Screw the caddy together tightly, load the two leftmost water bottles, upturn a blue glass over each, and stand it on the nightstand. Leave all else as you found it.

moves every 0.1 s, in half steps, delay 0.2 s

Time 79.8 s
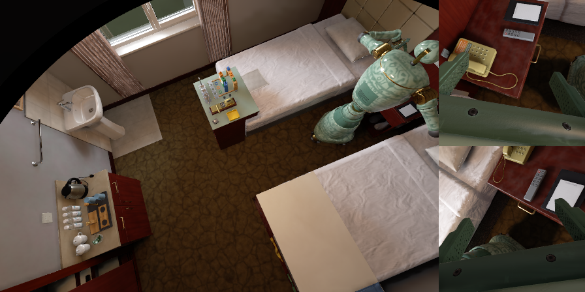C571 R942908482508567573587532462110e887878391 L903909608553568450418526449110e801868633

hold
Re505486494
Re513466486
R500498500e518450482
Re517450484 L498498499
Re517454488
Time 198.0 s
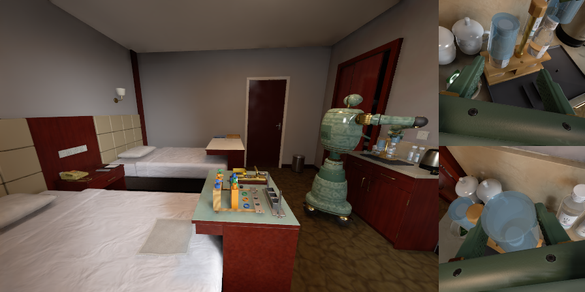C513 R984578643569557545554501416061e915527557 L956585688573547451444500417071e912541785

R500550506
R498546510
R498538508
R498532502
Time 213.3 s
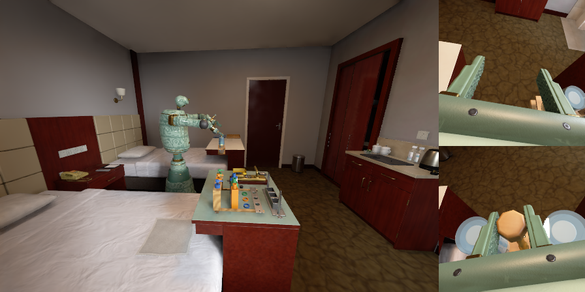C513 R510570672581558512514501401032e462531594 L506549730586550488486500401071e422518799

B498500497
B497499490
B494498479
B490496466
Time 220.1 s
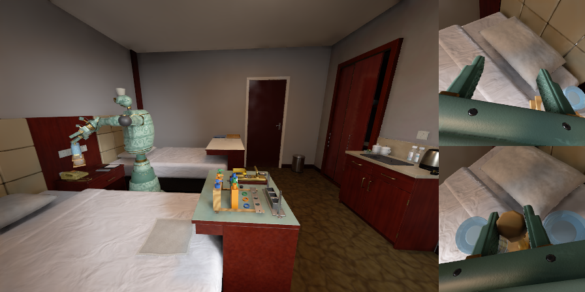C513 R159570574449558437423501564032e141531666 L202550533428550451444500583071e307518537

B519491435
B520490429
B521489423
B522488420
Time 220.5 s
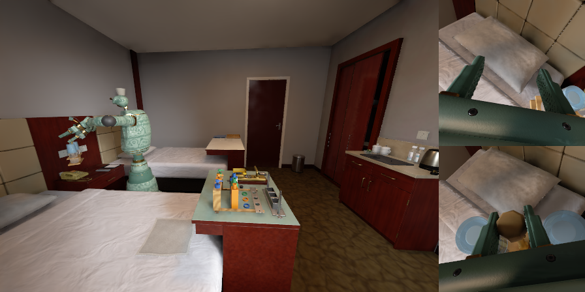C513 R137570590439558446435501576032e135531685 L172550543421550464459500591071e274518529

B524488418
B524488418
B522489421
B521489424
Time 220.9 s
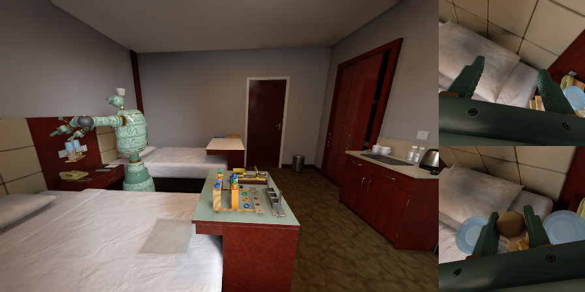C513 R112570619428558462454501589032e132531711 L135550565415550483481500598071e232518527

B520490430
B518491438
B515493447
B512495457
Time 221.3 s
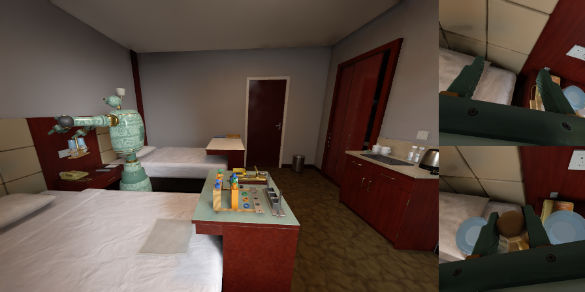C513 R096570649422558478474501596032e135531734 L107550591413550501502501600071e195518534

B509496469
B506497481
hold
hold
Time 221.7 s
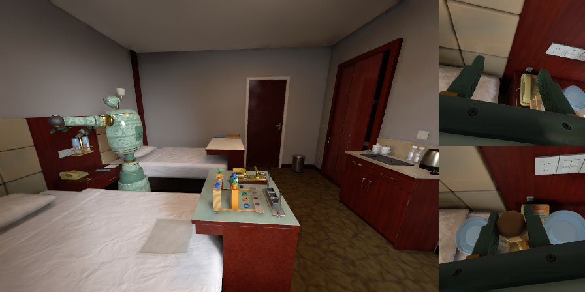C513 R090570666420558487485501599032e138531745 L095550608414550511513501599071e178518539

hold
hold
hold
hold
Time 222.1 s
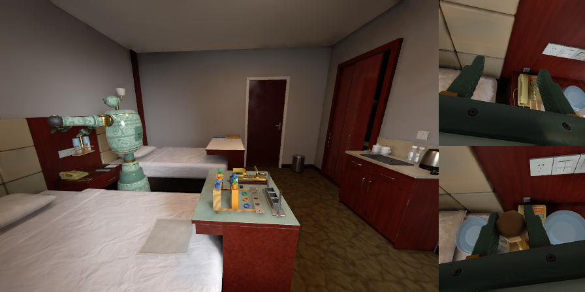C513 R090570667419558488486501599032e138531745 L094550608414550512514500599071e178518539

hold
R506492500
hold
R504500500 L502504500e500512498
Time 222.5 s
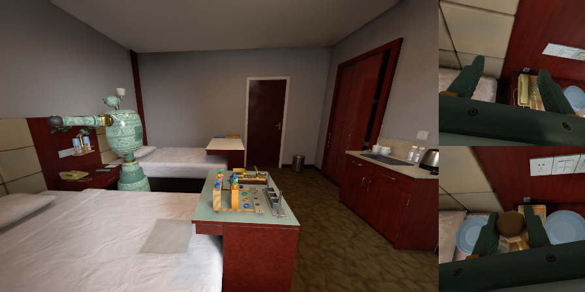C513 R090570667419558488486501599032e138531745 L094550608414550512514500599071e178518539

R504510500e498522502 L502516500e498528498
R504522500500500500500e496540502 L502528500e496546498
R502530500e494548502 L500536500500500500500e494554498
R502542500e492556502 L502548500e494560498
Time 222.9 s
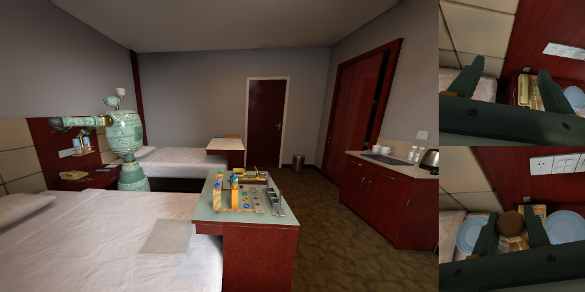C513 R090572667420558488486501599032e137535745 L094552608414550512514500599071e177523539

R502546500e492556502 L502550500e494560496
R504540502500500500500e490552502 L502544500e494556496
R504538502e490552502 L502544500500500500500e492556498
R504532500e488548502 L502540500e492552498
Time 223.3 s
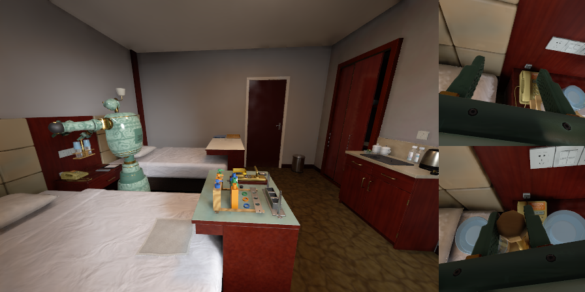C513 R089582667419558488485501599032e136547745 L094562608414550512514500599071e176536538

R504534500e488550500 L502540500e492552496
R504536500e488552500 L502540500e492554496
R504538500500500500500e488554500 L504544502e492554498
R504536500e488552500 L504542500e492552498
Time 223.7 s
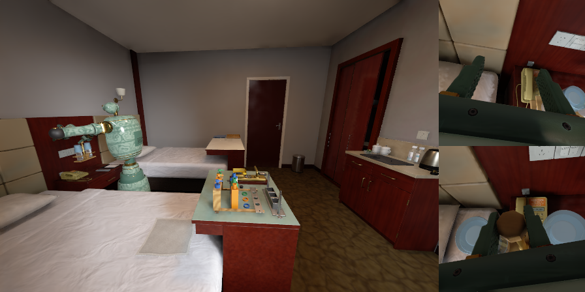C513 R090591667420559488486501599032e133558745 L094571608414550512514500599071e174547538

R504534500e488550500 L502540500e492550496
R504532500e488550500 L502538500e490548496
R504534500e486550500 L502538500e490550498
R504534500e486550500 L502538500e490552496
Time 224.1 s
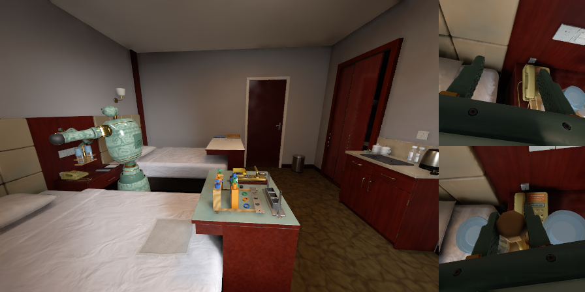C513 R089601667420559488486501599032e131570745 L094581608414551512514500599071e173557537

R502534500e486554500 L504542500e490554496
R504534500e486554500 L504540500e490552496
R504532500e486554498 L504538502e490552498
R504532500e486552498 L502536500e490550498
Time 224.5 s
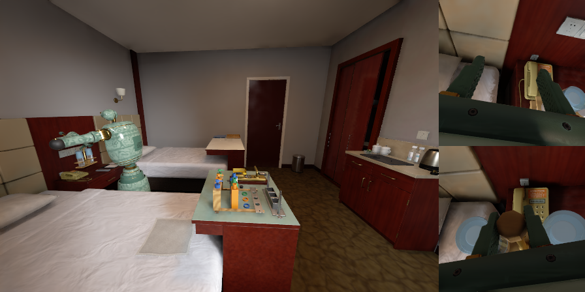C513 R089609667420559488486501599032e128581745 L094589608415551512514500599071e171568536

R504530500e486552498 L502536500e490558498
R506526500498500502500e484552498 L500536500e488564500
R504516500e482548496 L500532500e484558500
R504504500e490534496 L498520500500500498500e488532500
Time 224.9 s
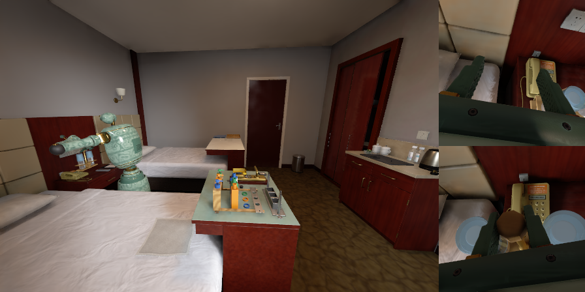C513 R090618667420559488486501599032e125592745 L094597608415551512514500599071e169580536

Re498514498
R506490500
hold
L502502500
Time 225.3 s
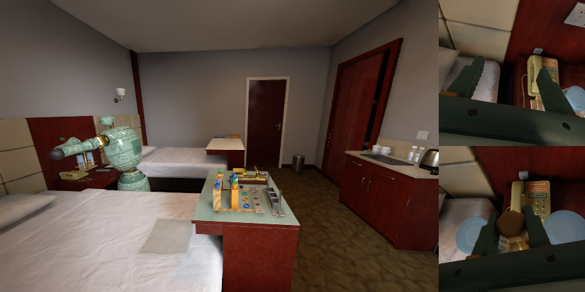C513 R090619667419558487485502599032e124597744 L093601608415551512514500599071e167584536

hold
R504494500500500502500
hold
R502494504
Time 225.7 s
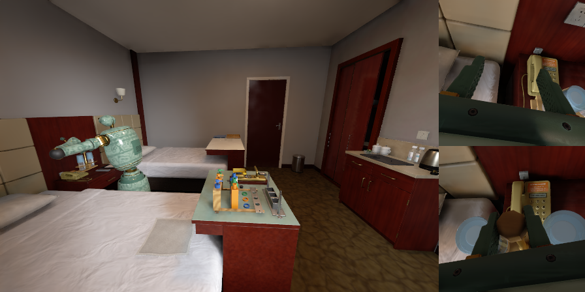C513 R090620667420558487486501599032e124597744 L093601608415551512514500599071e167584536

R492494522
R480494544
R464494570502502502500
R454496588
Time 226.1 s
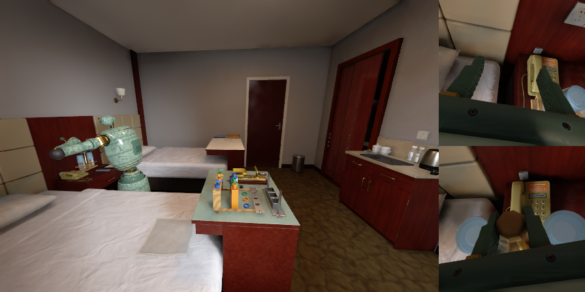C513 R088620670420558487485502599032e125596749 L093601608415551512514500599071e167584536

R448494598502504502500
R448496602
R446498600
R446502598
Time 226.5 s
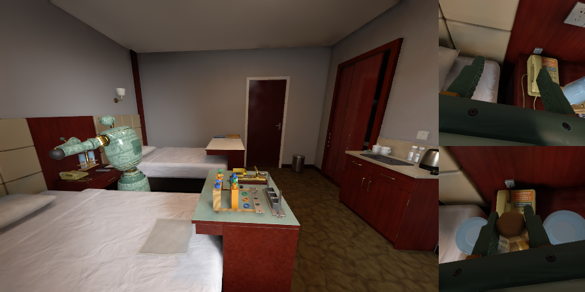C513 R078620687419557488487501599033e132592767 L093601608415551512514500599071e167584536

R440504596500504502500
R436510594
R434516586502504500500
R430522582502504500500
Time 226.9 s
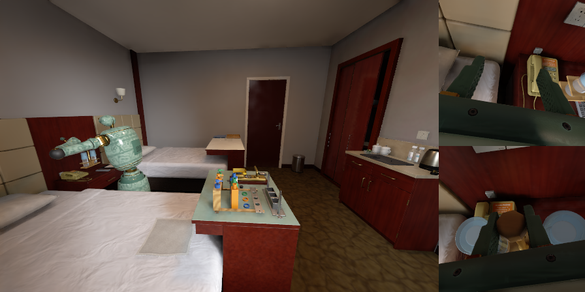C513 R065622707418557489488502599033e141590779 L093601608415551512514500599071e167584536

R426528576
R430536568
R440546558500502500500e492508490
R454554544e488514484
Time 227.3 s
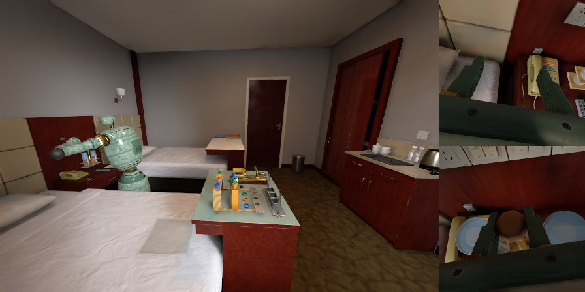C513 R050629724418557490489501599033e143590781 L093601608415551512514500599071e167584536

R472546528500502500500e490516484
R486530514500502500500e492514488
R498512502e494506492
Re496500496
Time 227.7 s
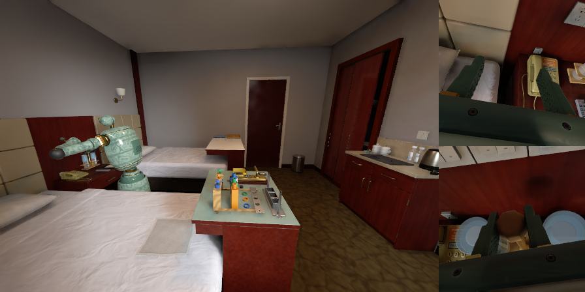C513 R040640733418556491490501600033e142593779 L093601608415551512514500599071e167584536

hold
hold
hold
hold
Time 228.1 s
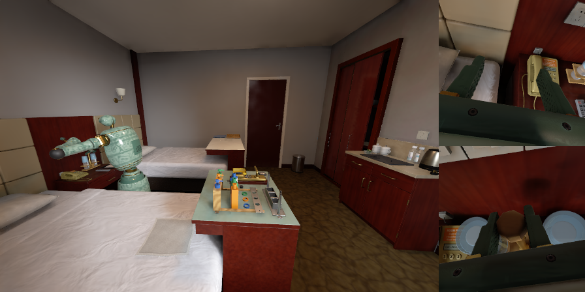C513 R040642733418557492491501600032e141593778 L093601608415551512514500599071e167584536

R504488498
hold
R504488498
hold
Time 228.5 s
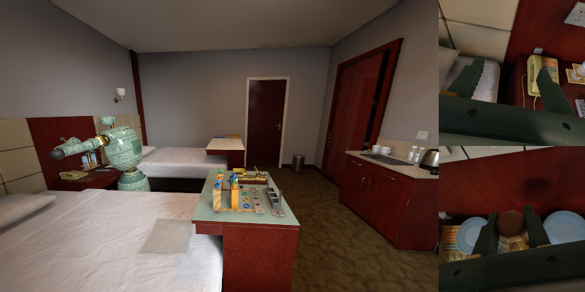C513 R040642733418557492491501600032e141593778 L093601608415551512514500599071e167584536

hold
R506492498
R506496498
R504500500
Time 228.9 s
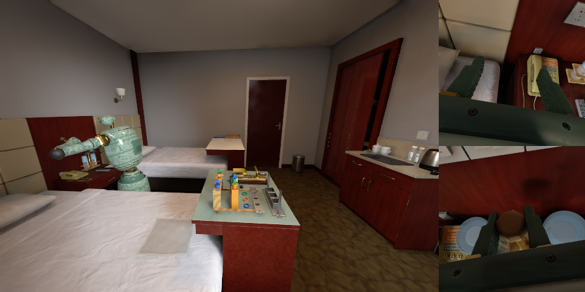C513 R040641733418557492491501600032e141593778 L093601608415551512514500599071e167584536

R504502500
R504502500
R504502500
R504502500
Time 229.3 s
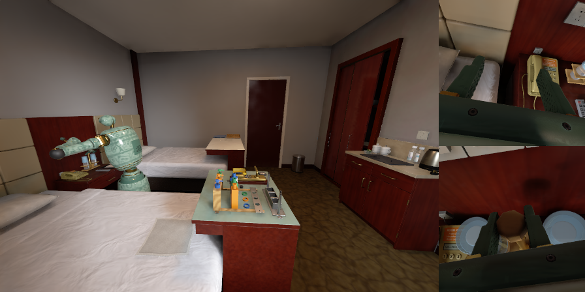C513 R040643733418557492491501600032e141595778 L093601608415551512514500599071e167584536

R504502500
R504502498
R504500500
R506500500
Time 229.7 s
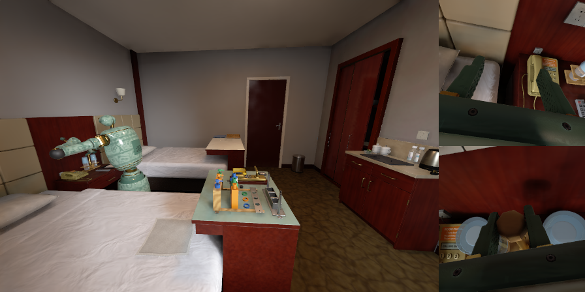C513 R039646733418557491490501600032e141596777 L093601608415551512514500599071e167584536

hold
R504494500
hold
hold
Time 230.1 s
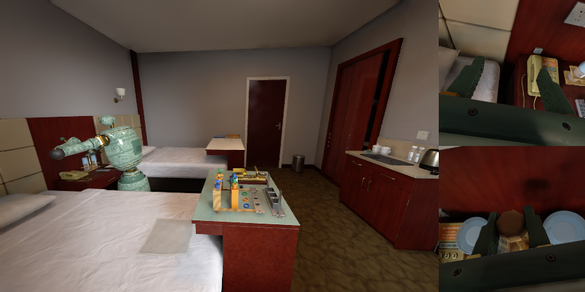C513 R040647733418557492490501600032e141596777 L093601608415551512514500599071e167584536

hold
R504496500
R504502500
R504506500
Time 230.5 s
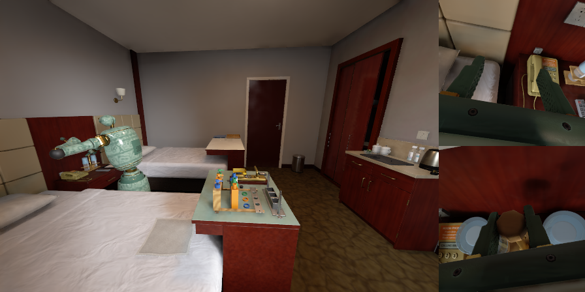C513 R040647733418557491490501600032e141596777 L093601608415551512514500599071e167584536

R502512500
R502494500
hold
hold
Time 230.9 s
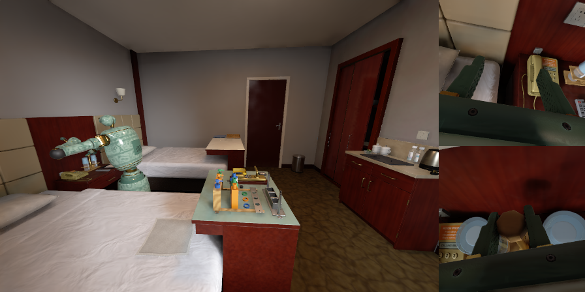C513 R040647733418556491490501600032e142597777 L094601608415551512514500599071e167584536

hold
hold
hold
R504492500
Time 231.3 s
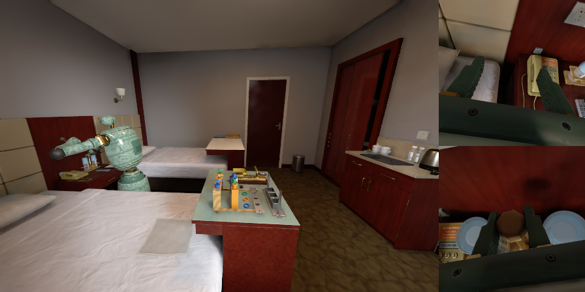C513 R040647733418556492491501600032e142596777 L093601608415551512514500599071e167584536

hold
hold
hold
R504492500
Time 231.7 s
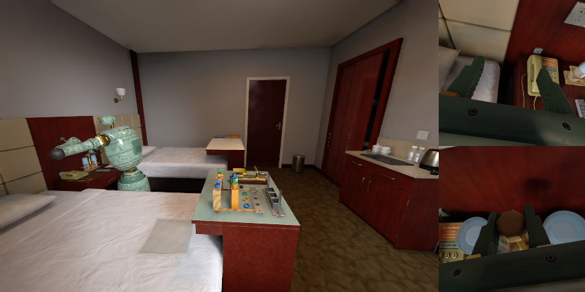C513 R040647733418556492491501600032e142597777 L093601608415551512514500599071e167584536

hold
hold
hold
hold
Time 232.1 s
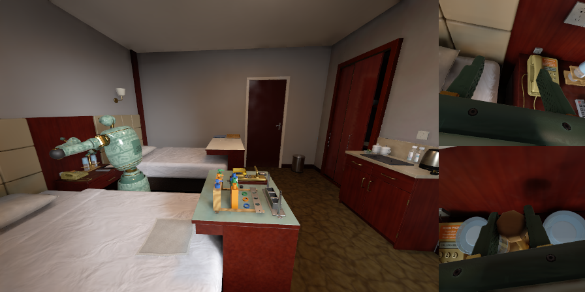C513 R040647733418556492491501600032e142597777 L093601608415551512514500599071e167584536

hold
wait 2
R502496500500500500511
hold
R506504500
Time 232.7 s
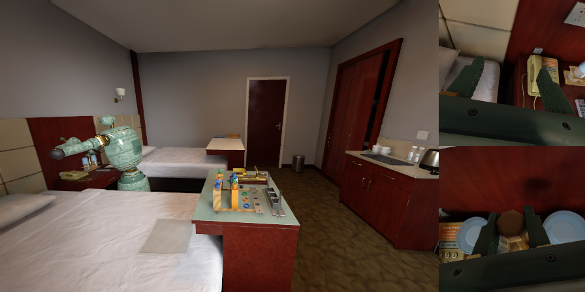C513 R040647733418556491490501600037e142596777 L093601608415551512514500599071e167584536

R520490502
R540470504
R564448504
R582438506
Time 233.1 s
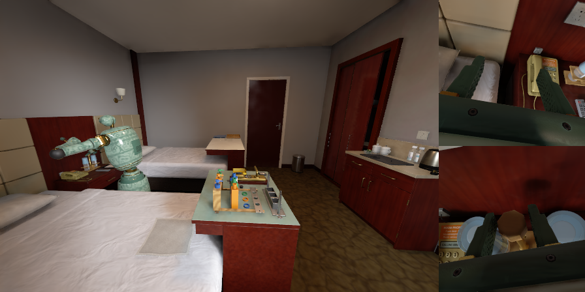C513 R042645733418556492491501600043e144595780 L093601608415551512514500599071e167584536

R596440508
R604446508
R608452506
R606454506
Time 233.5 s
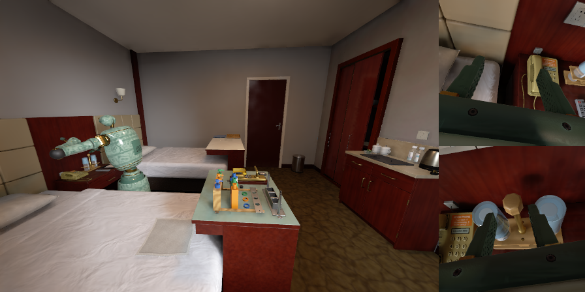C513 R060633734418556492491501600043e156589791 L093601608415551512514500599071e167584536

R590462506
R568472504
R540484502
hold
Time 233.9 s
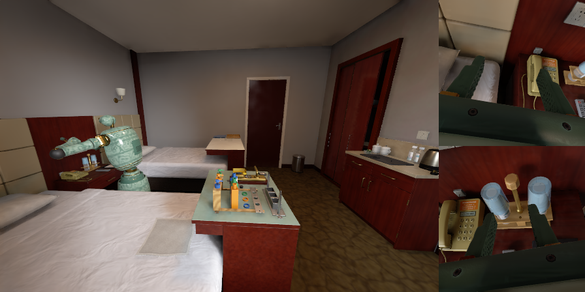C513 R080625736418556492491501600043e167584798 L093601608415551512514500599071e167584536

hold
hold
hold
hold
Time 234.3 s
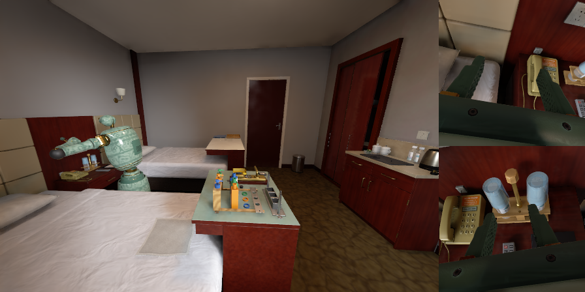C513 R083624736418557492491501600043e169583799 L093601608415551512514500599071e167584536

hold
R500500502
hold
hold
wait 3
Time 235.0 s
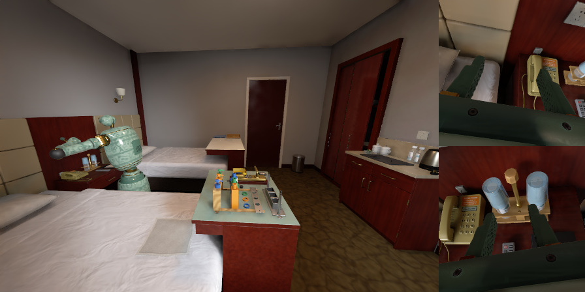C513 R083624736418557491490501600043e169583799 L093601608415551512514500599071e167584536

hold
hold
hold
hold
